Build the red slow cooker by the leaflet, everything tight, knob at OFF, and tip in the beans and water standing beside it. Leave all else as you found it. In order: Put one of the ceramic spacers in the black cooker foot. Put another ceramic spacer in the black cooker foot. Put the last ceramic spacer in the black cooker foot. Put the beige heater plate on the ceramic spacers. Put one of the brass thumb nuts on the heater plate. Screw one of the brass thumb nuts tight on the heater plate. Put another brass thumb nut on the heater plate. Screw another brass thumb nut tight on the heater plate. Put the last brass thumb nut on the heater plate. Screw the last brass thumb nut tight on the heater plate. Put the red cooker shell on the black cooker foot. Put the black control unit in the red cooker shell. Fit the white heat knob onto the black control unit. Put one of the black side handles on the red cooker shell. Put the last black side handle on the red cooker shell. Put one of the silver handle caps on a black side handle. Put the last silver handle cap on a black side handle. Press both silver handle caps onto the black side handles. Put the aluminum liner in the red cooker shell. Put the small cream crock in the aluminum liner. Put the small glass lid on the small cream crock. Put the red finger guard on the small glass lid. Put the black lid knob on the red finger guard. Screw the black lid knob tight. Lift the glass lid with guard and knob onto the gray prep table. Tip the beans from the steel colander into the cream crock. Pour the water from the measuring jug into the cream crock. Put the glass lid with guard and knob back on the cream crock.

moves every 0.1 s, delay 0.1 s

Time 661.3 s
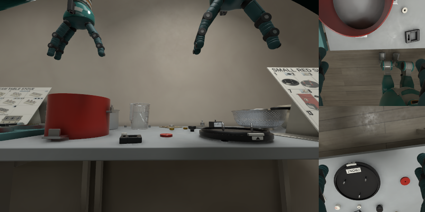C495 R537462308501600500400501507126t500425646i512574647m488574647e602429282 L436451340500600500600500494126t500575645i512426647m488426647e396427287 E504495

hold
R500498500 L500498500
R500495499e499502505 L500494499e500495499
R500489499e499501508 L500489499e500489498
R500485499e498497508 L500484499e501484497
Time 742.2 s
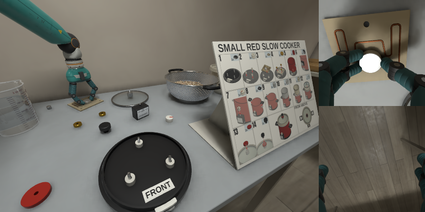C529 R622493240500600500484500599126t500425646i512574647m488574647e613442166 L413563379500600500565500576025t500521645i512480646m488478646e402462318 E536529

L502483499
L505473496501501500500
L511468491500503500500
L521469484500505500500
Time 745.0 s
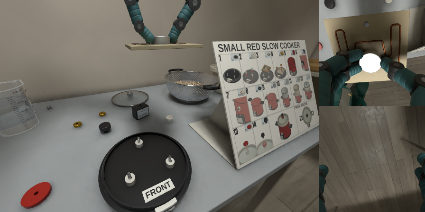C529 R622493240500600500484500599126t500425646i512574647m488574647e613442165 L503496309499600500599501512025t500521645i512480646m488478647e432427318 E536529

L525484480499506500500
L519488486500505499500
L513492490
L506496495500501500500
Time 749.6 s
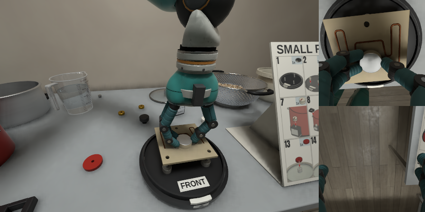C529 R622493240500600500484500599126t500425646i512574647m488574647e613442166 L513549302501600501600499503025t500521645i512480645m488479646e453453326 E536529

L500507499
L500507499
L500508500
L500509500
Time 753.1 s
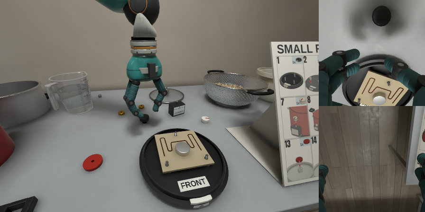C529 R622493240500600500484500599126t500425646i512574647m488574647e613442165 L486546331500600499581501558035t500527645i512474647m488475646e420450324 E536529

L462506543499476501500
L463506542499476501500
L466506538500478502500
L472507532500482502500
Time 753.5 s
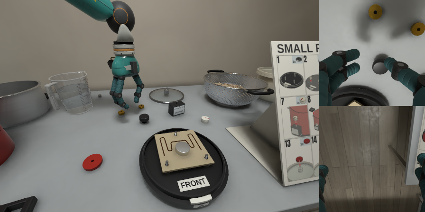C529 R622492240500600500484500599126t500425646i512574647m488574647e613442165 L469549350500600497556503583036t500527645i512474647m488475646e413452322 E536529

L482509521500488501500
L490511511500494500500
L496508504501498500500
hold
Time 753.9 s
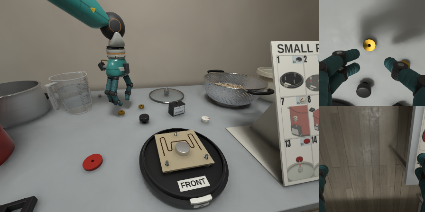C529 R622492240500600500484500599126t500425646i512574647m488574647e613442165 L462552357499600496542504590036t500527645i512474647m488475646e412454322 E536529

hold
hold
L497507500
L494514500500499501500
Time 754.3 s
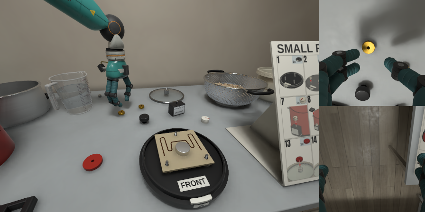C529 R622492240500600500484500599126t500425646i512574647m488574647e613442166 L462553357499600497542503591036t500527645i512474647m488475646e412454322 E536529

L494519500
L496519500
L498518499
L500514499e506505502
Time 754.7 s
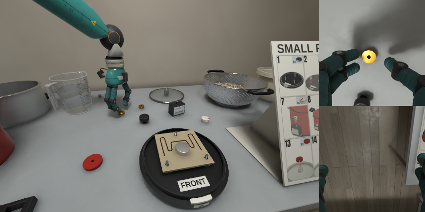C529 R622492240500600500484500599126t500425646i512574647m488574647e613442165 L460560357498600497541504591036t500527645i512474647m488475646e413457323 E536529

L500509500e505502502
L500505500
hold
hold
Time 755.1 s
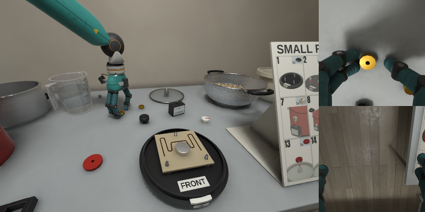C529 R622493240500600500484500599126t500425646i512574647m488574647e613442166 L460564358498600497541503591035t500527645i512474647m488475646e415459324 E536529

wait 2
L499502499
L499501498t500497501i500505500m500503501
Lt500491501m500504501
Lt500495500i500505500m500505500
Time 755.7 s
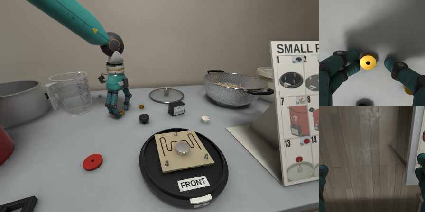C529 R622493240500600500484500599126t500425646i512574647m488574647e613442166 L460563357498600498542503591033t500526646i512476647m488475647e414458323 E536529

Lt500494500i500505500m500506500
Lt500498499i500501499m500502499
Lt500495499i500503499m500503499
Lt500491497i500505498m500506498
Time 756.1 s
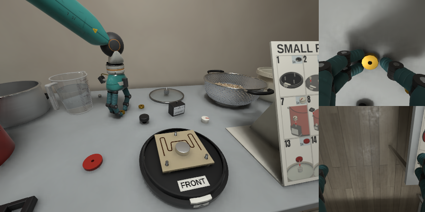C529 R622493240500600500484500599126t500425646i512574647m488574647e613442166 L460564357498600497542503591023t500520645i512481646m488480647e414458323 E536529

Lt500488496i500508498m500508498
hold
Lm500508498
Li500506498
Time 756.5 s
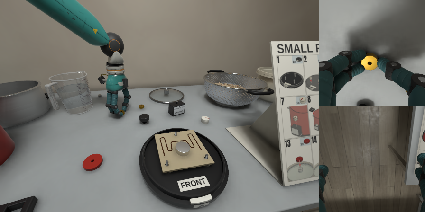C529 R622492240500600500484500599126t500425646i512574647m488574647e613442166 L460564357498600497541504591016t500516644i512483646m488482646e415458323 E536529

hold
hold
L500491500
L502481499500499500500t500495498i500504499m500505498
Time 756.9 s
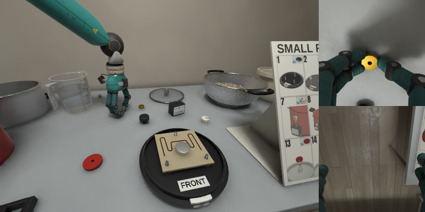C529 R622492240500600500484500599126t500425646i512574647m488574647e613442165 L459563357498600497541504591016t500516644i512483646m488482646e414458323 E536529

L510472494500494500500t500495499
L518470486500488500500
L531476477500480500500
L539484470500474500500
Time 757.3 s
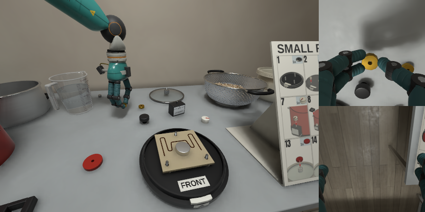C529 R622492240500600500484500599126t500425646i512574647m488574647e613442165 L465552353499600497530503595017t500517645i512483646m488483646e413453322 E536529

L545489465500471501500e525491506
L545492465500470501500t500492497m500506498e529490506
L546492465500470500500t500491496i500505498m500507498
L545493465499470500500i500506498
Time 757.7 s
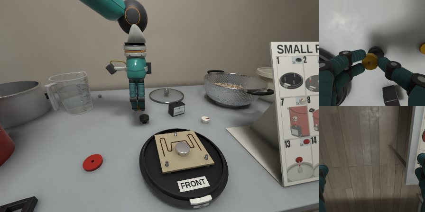C529 R622493240500600500484500599126t500425646i512574647m488574647e613442166 L487548337500600497482502598016t500516645i512483646m488483646e425449325 E536529

L544493466499470500500t500491497i500507498m500508498
L543493467500471500500
L540495469500474500500
L534498474500478500500
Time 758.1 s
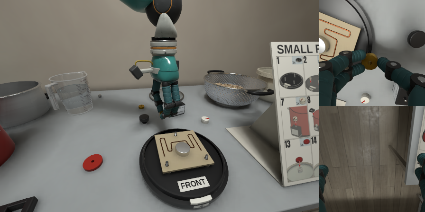C529 R622493240500600500484500599126t500425646i512574647m488574647e613442166 L504545324501600498448503585016t500516645i512484646m488483646e437448326 E536529

L523504483499484500500e526500499
L512508491499491500500
L504507497
L501504499
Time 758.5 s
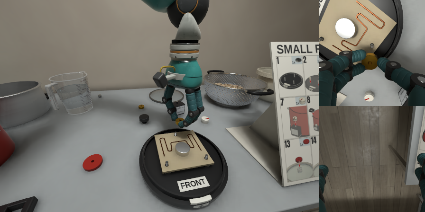C529 R622493240500600500484500599126t500425646i512574647m488574647e613442166 L512547317502600497432503573016t500516645i512484646m488483646e448448326 E536529

hold
hold
L496503498
L493506496
L492508495
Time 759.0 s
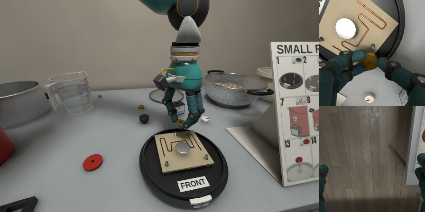C529 R622493240500600500484500599126t500425646i512574647m488574647e613442165 L512548317502600497432503573016t500516645i512484646m488483646e448449326 E536529

L494507496
L497506498
L499505499
L500505500
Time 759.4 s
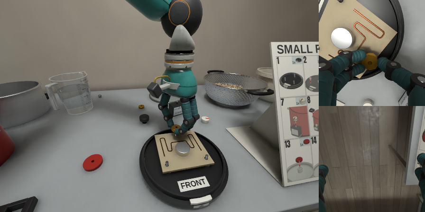C529 R622493240500600500484500599126t500425646i512574647m488574647e613442165 L509551315502600497432504573016t500516645i512484646m488483646e447450326 E536529

L500505500i500505499
L500506500
L500506500
L500504500t500495498i500504498m500505498
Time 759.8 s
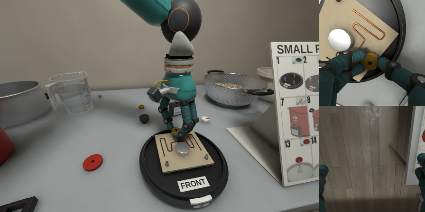C529 R622493240500600500484500599126t500425646i512574647m488574647e613442165 L509554315502600497432503573016t500516645i512483646m488483646e448452326 E536529

Li500503499
hold
Lt500493497i500505498m500506498
L500501500500504500500t500490497i500507498m500508498
L500500501501524500500t500488495i500508497m500509497
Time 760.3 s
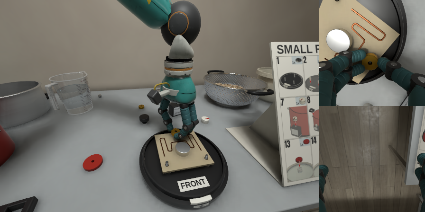C529 R622493240500600500484500599126t500425646i512574647m488574647e613442166 L509554315502600497434503575016t500517645i512484646m488483646e448452326 E536529

L500499502501546500500t500487495i500509497m500510497
L501499501501558500500t500490496i500507498m500508497e504500500
L501499501501560500500t500493498i500505499m500507498
L501499500501561500500t500492497i500506498m500508497
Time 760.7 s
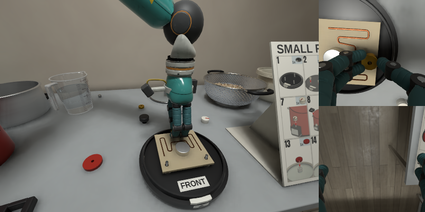C529 R622493240500600500484500599126t500425646i512574647m488574647e613442166 L509554316500600498493502600015t500516645i512484646m488483646e449453326 E536529

L501499499501560499500t500491497e502500499
L500500499500560499500
L500500499500561499500t500492497i500505499m500507498
L500500499500561499500i500504499m500506498e500500500
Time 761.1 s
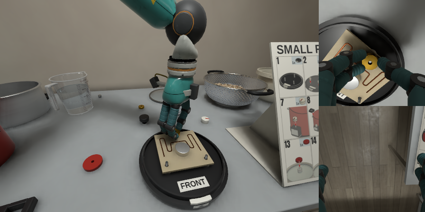C529 R622493240500600500484500599126t500425646i512574647m488574647e612442165 L510554316499600499573501569016t500517645i512484646m488483646e449453326 E536529

L500499499500557499500t500493497
L499499499500536500500i500503499m500505498
Lm500505499
L499500500500502500500
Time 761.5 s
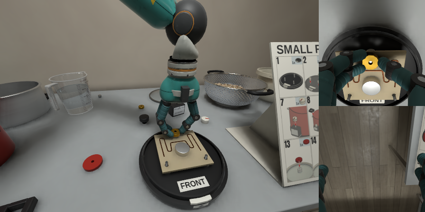C529 R622493240500600500484500599126t500425646i512574647m488574647e613442165 L510554315499600500599501510016t500517645i512484646m488483646e449454326 E536529

Lt500492497
hold
L500499500500503500500
L501500500500522500500
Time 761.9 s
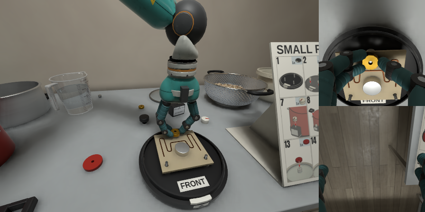C529 R622493240500600500484500599126t500425646i512574647m488574647e613442165 L510554315500600500600500510016t500517645i512484646m488483646e449454326 E536529

L501500500500543500500t500493497i500502499m500504498e502499500
L501499500499554499500t500495498
L501499499499556499500t500496499i500501500m500503499
L500500499500556499500t500494498i500503499m500505499e500499500
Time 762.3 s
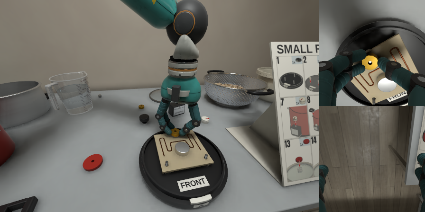C529 R622493240500600500484500599126t500425646i512574647m488574647e613442166 L510554315500600499587500450017t500517645i512484646m488483646e450454326 E536529

L500500500500556499500t500490496i500505498m500507498
L500500500500555500500t500492497m500506498
L499500500500555500500t500491497i500504499
L499499500500555500500i500504499m500506498e500498500
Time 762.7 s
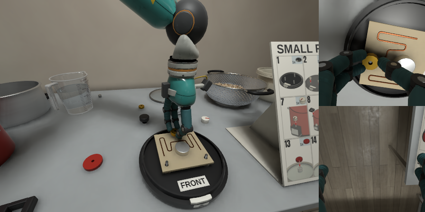C529 R622493240500600500484500599126t500425646i512574647m488574647e613442166 L510554315499600500523500403016t500517645i512484646m488483646e449454327 E536529

L499499500499556500500t500490496
L499500501499556500500
L499500501499555499500t500492497e498499500
L499500501500555499500
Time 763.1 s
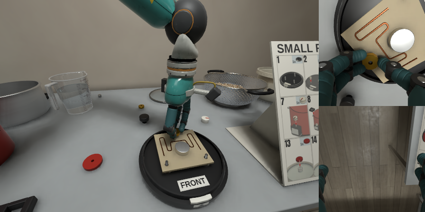C529 R622492240500600500484500599126t500425646i512574647m488574647e613442166 L509554314500600500436499423016t500517645i512484646m488483646e449454327 E536529

L499500502500556500500i500503499m500505498
L500500502500556500500
L500500502499552500500t500494498i500502499m500503499e500499499
L500499502499535500500t500498499i500501500m500501500
